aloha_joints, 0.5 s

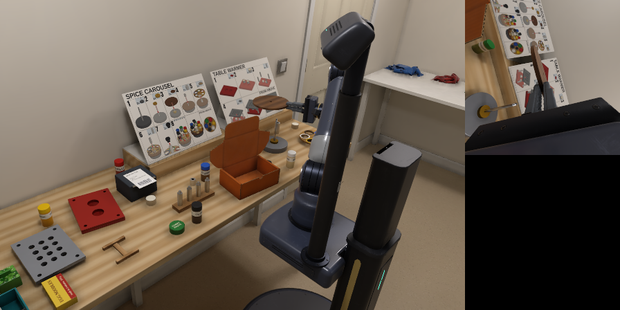R joints 67 39 93 91 86 -42, 442 -327 259, 94 34 -4, 4 1 100, 8. Torso joints 519. Base. Camera -453 969 902, 59 -63 -50, -71 -70 5
[1.166, 0.686, 1.616, 1.582, 1.504, -0.726, 0.07, 0.519, 0.000, 0.000, 0.000]

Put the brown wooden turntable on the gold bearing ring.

[1.198, 0.891, 1.589, 1.723, 1.446, -0.914, 0.00, 0.519, 0.000, 0.000, 0.000]
